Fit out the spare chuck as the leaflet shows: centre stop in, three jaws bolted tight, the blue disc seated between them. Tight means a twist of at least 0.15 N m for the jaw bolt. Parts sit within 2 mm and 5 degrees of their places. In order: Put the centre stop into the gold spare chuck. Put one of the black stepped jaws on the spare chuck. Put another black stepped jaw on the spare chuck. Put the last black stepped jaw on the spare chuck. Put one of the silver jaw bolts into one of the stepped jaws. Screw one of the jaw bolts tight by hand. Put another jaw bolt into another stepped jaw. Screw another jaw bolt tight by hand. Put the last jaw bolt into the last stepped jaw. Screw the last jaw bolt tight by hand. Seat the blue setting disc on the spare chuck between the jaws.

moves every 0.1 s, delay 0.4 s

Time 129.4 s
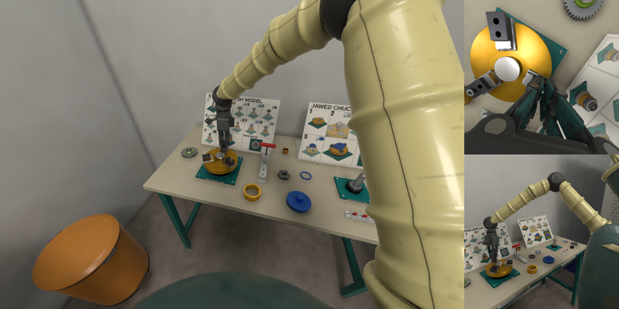C539 R487613412499600499515501599006e545490329

hold
hold
R500498501500499500514
hold
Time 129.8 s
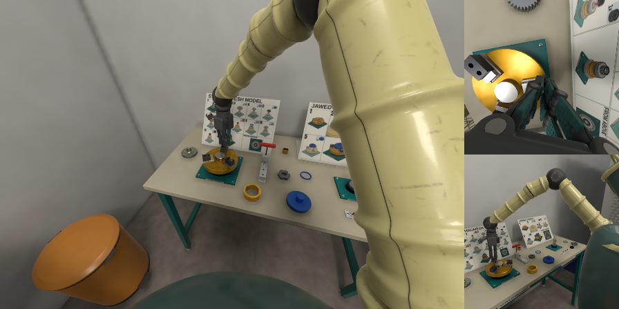C539 R487613412500600500567500574006e532486324

hold
R499500499
R499500499500496500500
R500500499500478500500e517503507
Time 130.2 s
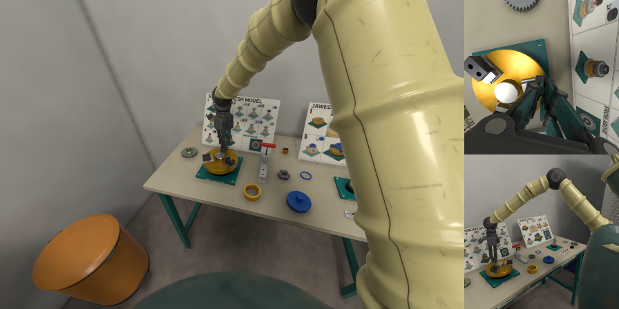C539 R487612413500600500567500574013e531486324

R500501500500458500500
R501501500500448500500e536510515
R500500500500447500500
R500500500500447500500e535514515
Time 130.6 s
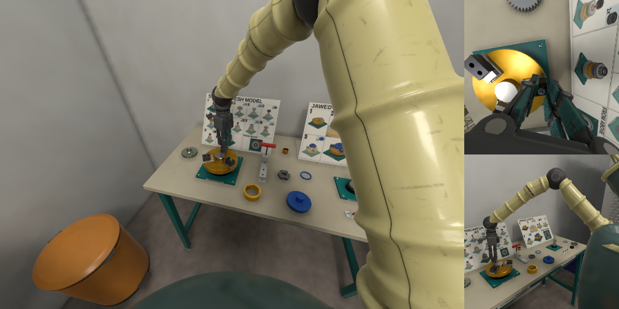C539 R487612413500600500562500579020e532486324

R500500500499447500500
R500501500499447500500e532517515
R500501500500447500500
R500500499500447500500e529519513
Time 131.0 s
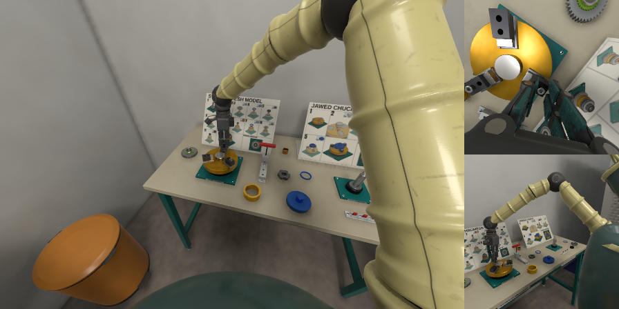C539 R487612413500600500490500599020e545490329

R500501499500447500500
R500501500500447500500e525521512
R500501500500447500500
R499501500500447499500e521522511
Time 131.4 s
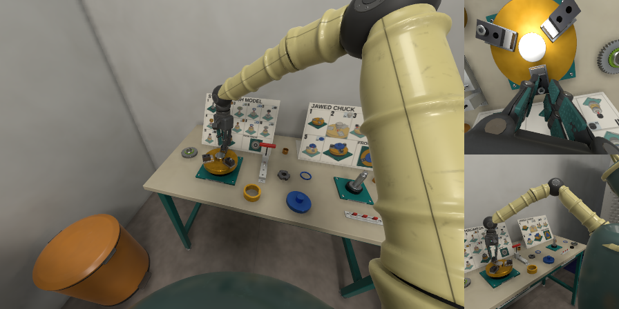C539 R487612413500600500421500561020e559497335

R500501499500447499500
R500501500499447500500e518521509
R500501500499447500500
R500501500500447500500e515521508
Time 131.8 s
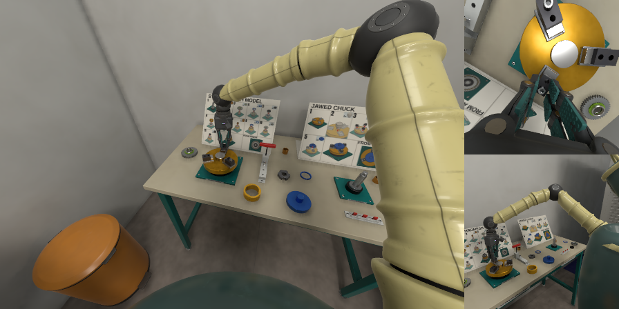C539 R487612413500600500401500486021e570505340

R500501499500446500500
R500502499500446500500e513520507
R500502500500447500500
R499502500500447499500e510520507
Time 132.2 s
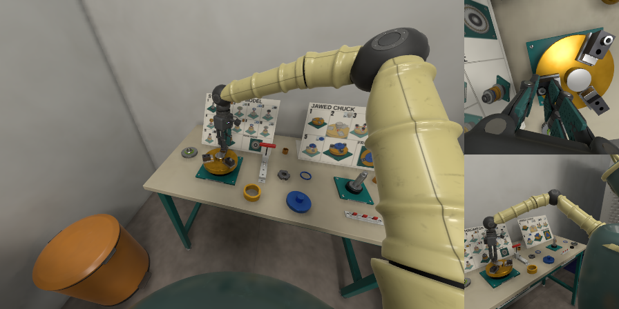C539 R487612413500600500441500419020e578514344

R500502500500447500500
R501502500500447500500e509518505
R500502500500447500500
R500502500500446499500e506517505
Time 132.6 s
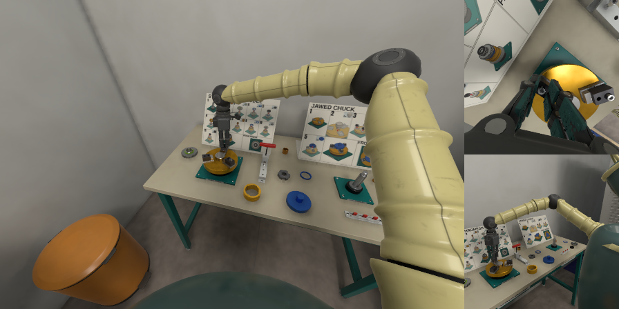C539 R487612413500600500518500402020e583522347

R500502500500450500500
R500502500500469500500
R500502499500489500479
hold
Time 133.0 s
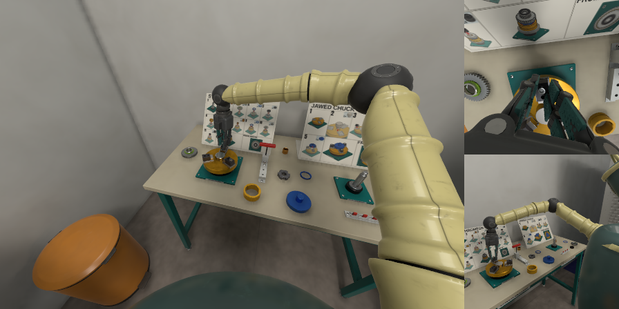C539 R487612413500600500583500445020e587530350

hold
hold
R500501500500504499500
R500501500500522499500e497496499
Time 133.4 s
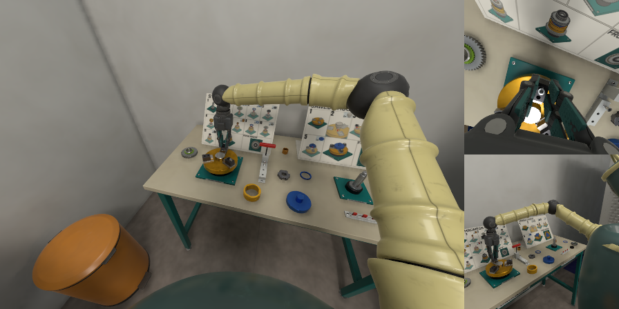C539 R487612413500600500598500480018e589534351

R500501500500542500500
R500501500500551500500e494487497
R500501500500552500500
R500501500500552500500e492484496
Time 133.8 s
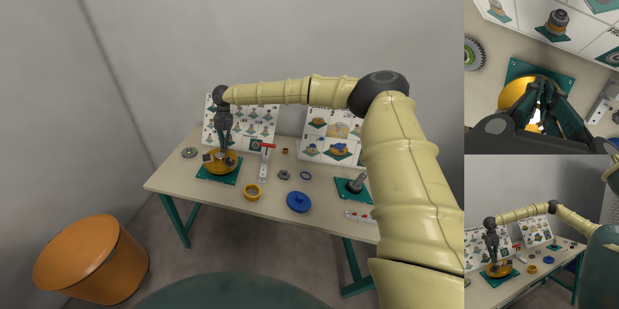C539 R487612413500600500597500474006e588534351

R500501500500552499500e491484495
R500501500500553499500
R500501500500554499500e489482494
R500501500500554500500
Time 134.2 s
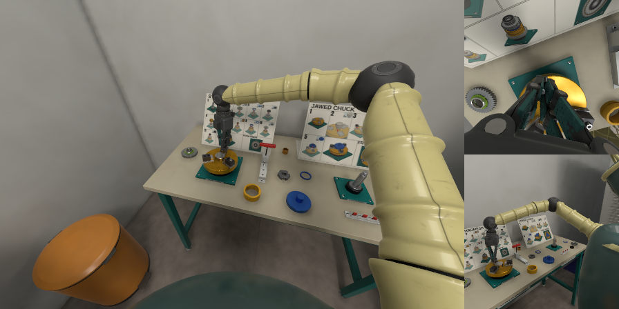C539 R487612413499600500553500415006e586528349

R500501500500555500500e487480493
R500501500500555500500e486481493
R500501500500555500500e485480492
R500501500500555500500e483480492
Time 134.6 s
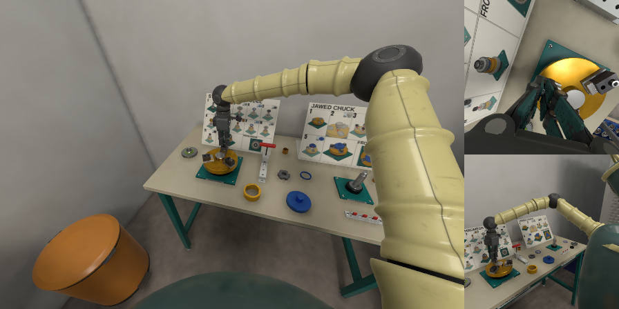C539 R487612413500600500476500403006e582521347

R500500500500555500500
R500500500500555500500e479479490
R500500500500555499500e478480490
R500500500500554499500
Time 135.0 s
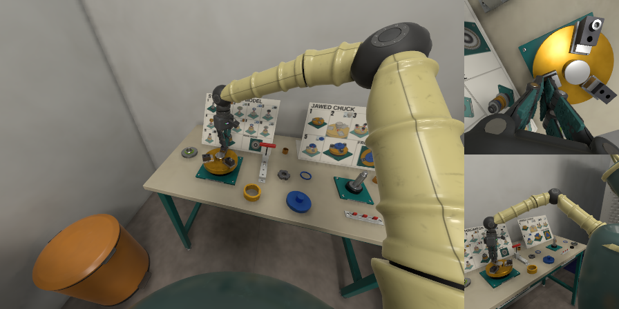C539 R487612413500600500413499451006e576512344

R500500500500554500500e474480488
R500500500500555500500e473481488
R500500500500555499500e470481487
R500500500501556499500
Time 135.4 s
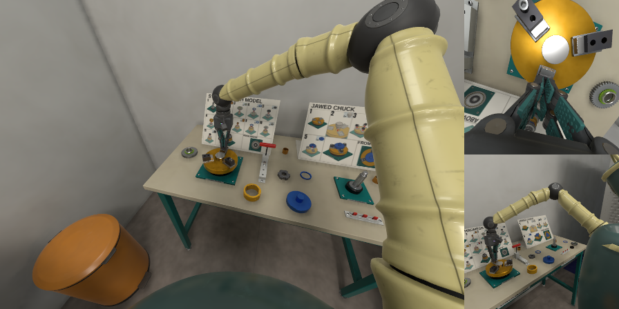C539 R487612412500600500405500531006e568503340

R500500500501556500500e467483486
R499500500500556500500
R500499500500555500500e463487485
R500499500501539499500
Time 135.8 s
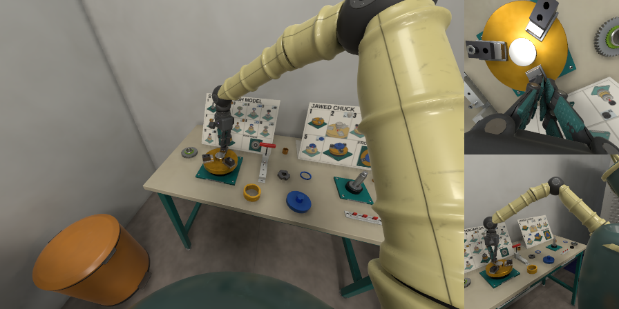C539 R487613412500600499457500590006e556495334

R500499500501517499500
hold
R500499501
R500499501500502500520
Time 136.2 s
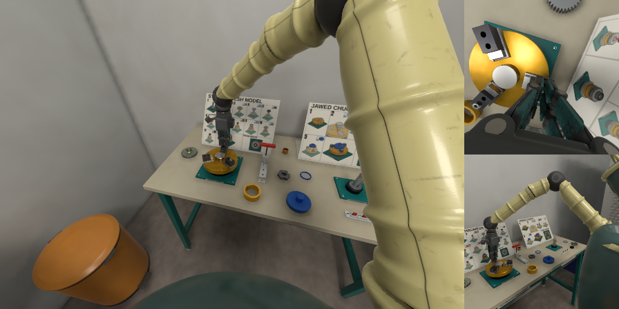C539 R487613412499600500533500594006e542489328

hold
hold
hold
hold
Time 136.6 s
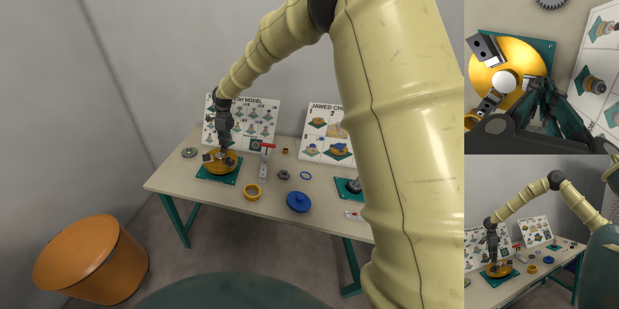C539 R487613412500600500540500592006e538488327

hold
R499500499
hold
hold
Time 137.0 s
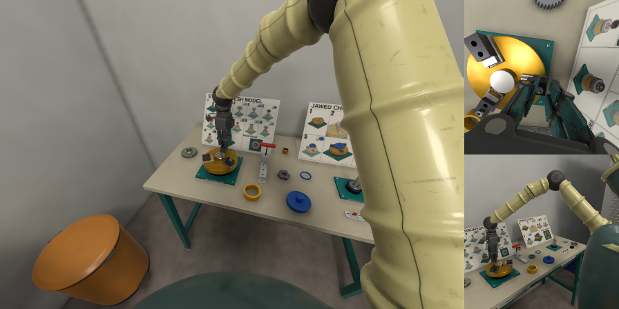C539 R487613413500600500541500591024e538488327

R500492499
R500482498500498500500e507493494
R503471491500487500500e519487489
R509467482500477500500e529482485
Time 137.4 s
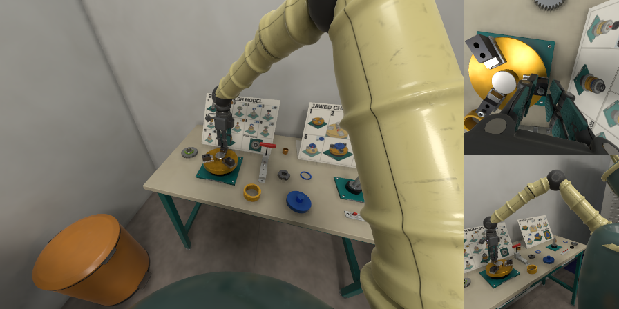C539 R487612413500600500541500591026e538488327

R520474474500475500500e537480482
R531484471500475500500e544483482
R540492476499472500500e551491487
R544495485499468500500e556499492
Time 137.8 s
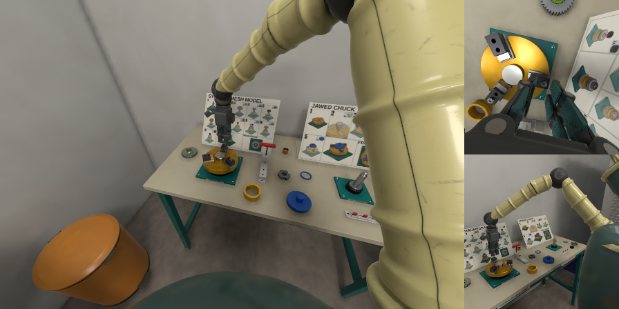C539 R488604410500600500529500596026e542484324

R548496491499468500500e559504494
R551497492499469499500e559507494
R551503493499468499500e558512495
R548511494499467499500e555517497
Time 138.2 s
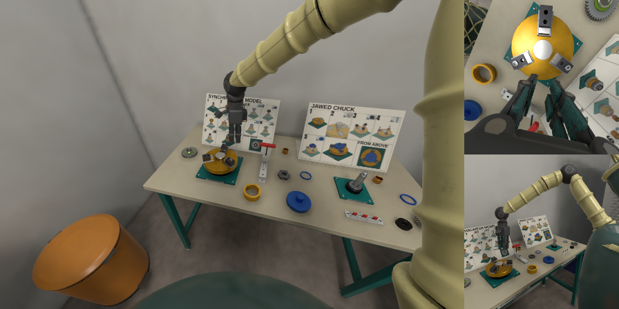C539 R502597399500600501488499599026e561477317

R541521496499466499500e548522502
R533530497500465500500e540525507
R523540497500466500500e531529513
R514544498500468499500e522530517
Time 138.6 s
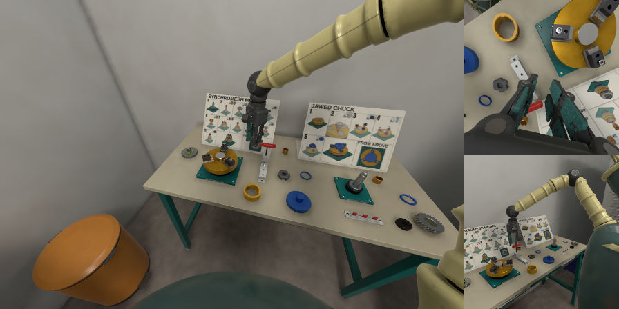C539 R524597396500600500443499582026e586480314

R507538499500476499500
R501527499500486500500
R499513499500494500500
hold
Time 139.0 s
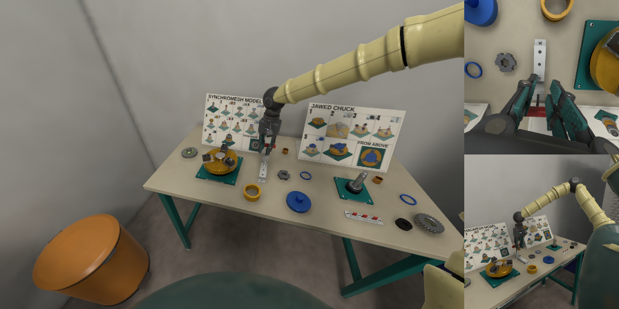C539 R537611395500600500410499543026e605491316

hold
hold
R500500500
hold
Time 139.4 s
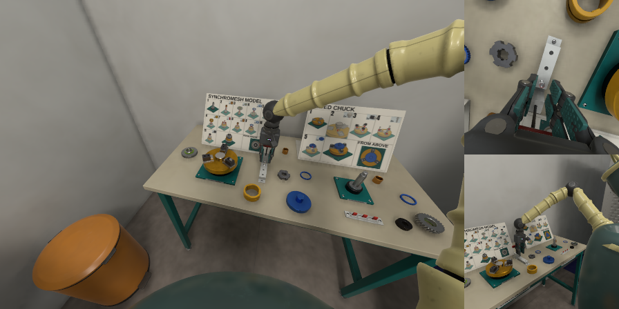C539 R538621394500600500403500525026e608499321

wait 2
R499507499
R499513499
R500515500
R500512500e500506505
hold
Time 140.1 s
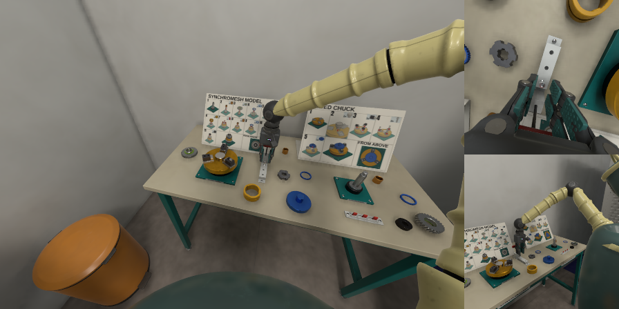C539 R538622394500600500403500525026e608499321

hold
R500500500
R500500500500500500474
R500500500
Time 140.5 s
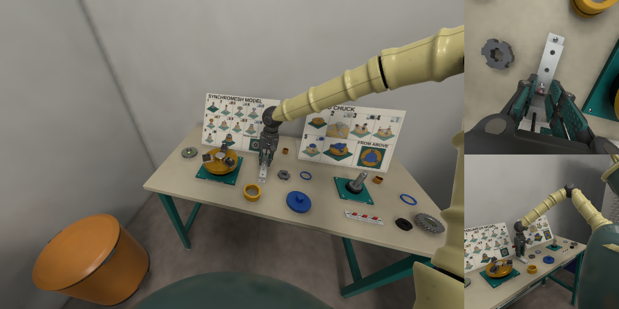C539 R538627394500600500403500526026e607501324

hold
hold
hold
hold
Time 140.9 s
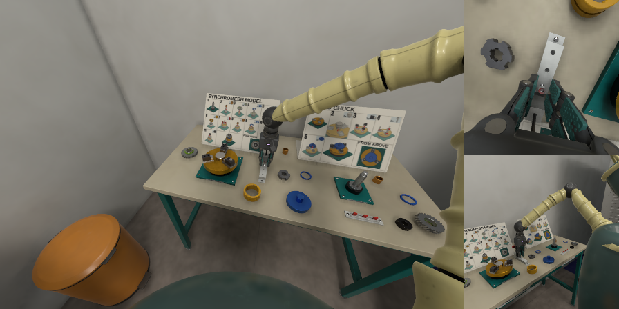C539 R538627394500600500403500526016e607501324

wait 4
R500487500
R499474500500498500500
R498470499500487500500e511495489
R497473499500475500500e515503493
R494476500500468500500e514506496
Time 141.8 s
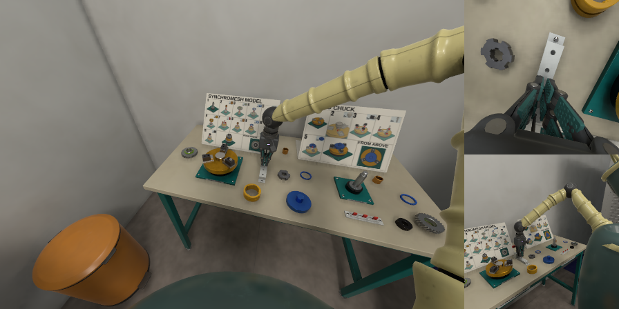C539 R538627394500600500403500526006e607501324

R490476500500466500500e510506498
R485477499500465499500e506506501
R481478498500465499500e503506504
R480482499500465500500
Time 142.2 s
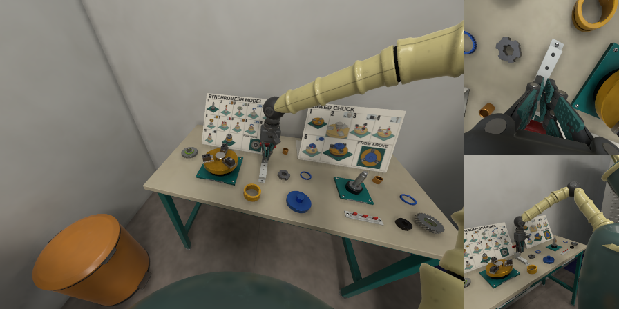C539 R537616394500600500400500506006e611499320

R481486499499465500500
R482489498499465500500e499510508
R482490499500465500500e500511508
R481492499500464500500e498510509
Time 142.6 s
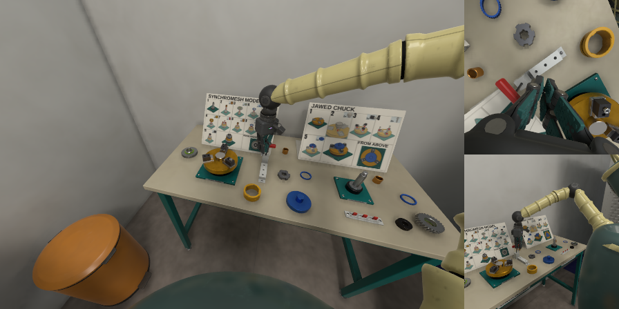C539 R531606394500600501411501455006e614502320

R480492499500464500500e496509510
R478493498500465500500e495509511
R477494498500465500500e493509511
R476494498500465501500e491509512
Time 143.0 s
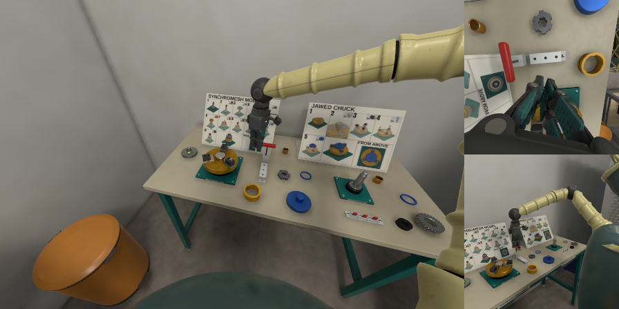C539 R523600393500600500446500416006e613505323

R474494498500465500500e489509512
R473494499500465500500e487509513
R472496498500465500500e486509514
R472496498500465500500e485509514
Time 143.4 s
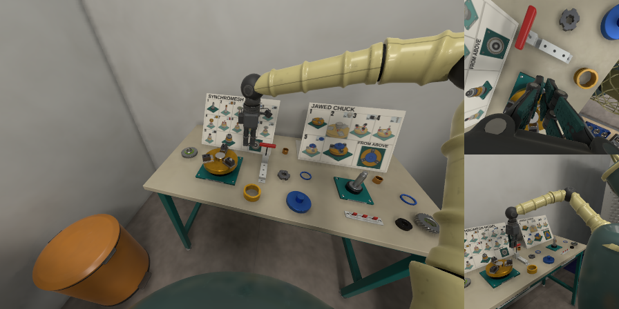C539 R514597393500600500497500400006e611509328

R471496498500465500500e484510514
R471496498500465500500e483510514
R471497498500465500500e483510513
R472498498500465500500e483510513
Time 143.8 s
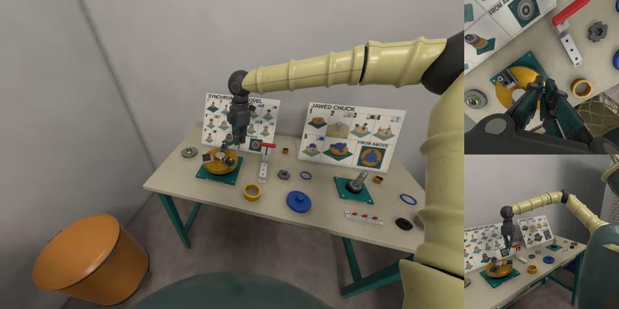C539 R503595392500600500548500412006e605513333

R474498498500465500500e484511512
R476498498500465500500e485511511
R478500498500465500500e486512511
R479500498500465500500e486511511
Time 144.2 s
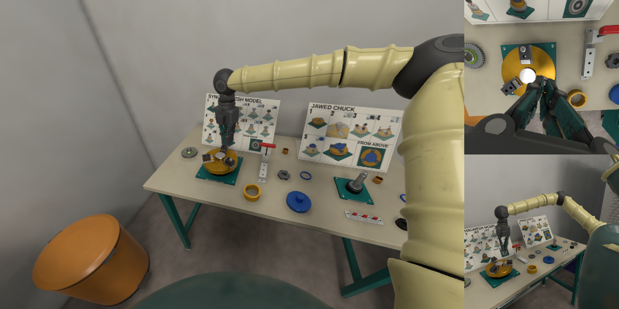C539 R489593391500600500589500455006e596518341

R480501498500464500500e487512510
R480502498500464500500e486513510
R479504499500465500500e485513510
R478510499500466500500e483515511
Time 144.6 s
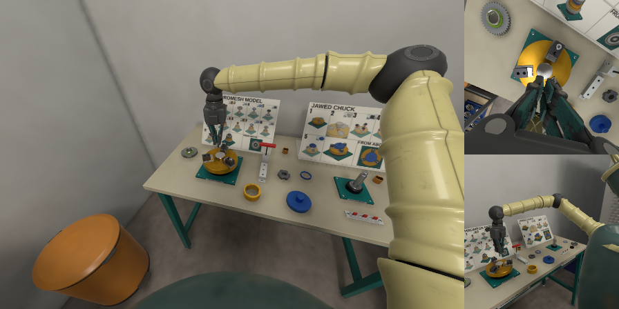C539 R480593390500600501600500500006e590521345

R478516498500467500500e483517511
R486518499500474500500e490517509
R494515499500483500500
R499508499
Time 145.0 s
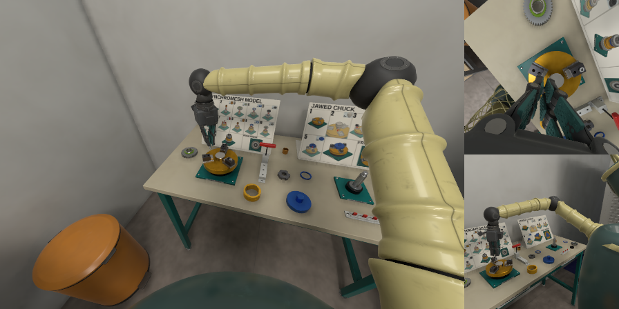C539 R471594390500600501586500551006e584527349

R500502500500498501500
hold
hold
hold
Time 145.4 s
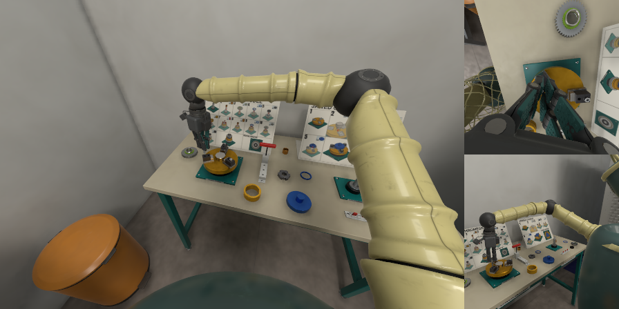C539 R465601389500600500560500580006e579534353

hold
hold
hold
hold
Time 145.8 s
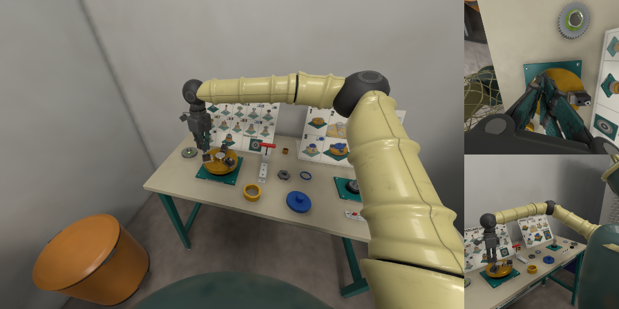C539 R465601389499600500558500581006e580534353

R500502500
R500503501500500499500
R500504502
R500504501
R500504500
R500504500
R500504500
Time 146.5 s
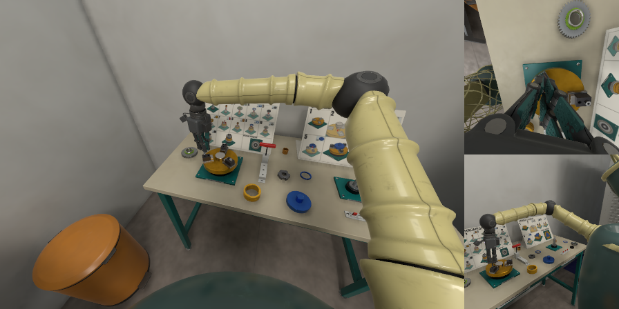C539 R465602390500600500558500581006e579534353

R500504500
R500503500
R500503500
hold
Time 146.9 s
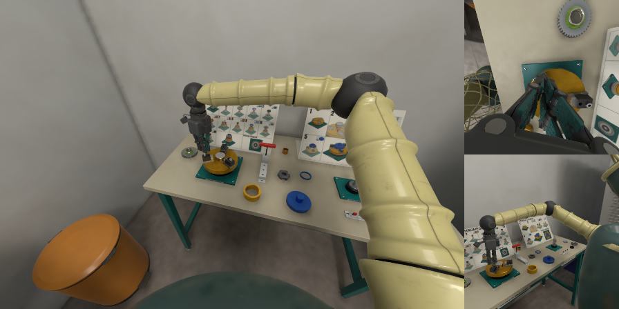C539 R465604390500600500558500581006e579535354

hold
hold
R500506500
R500512500
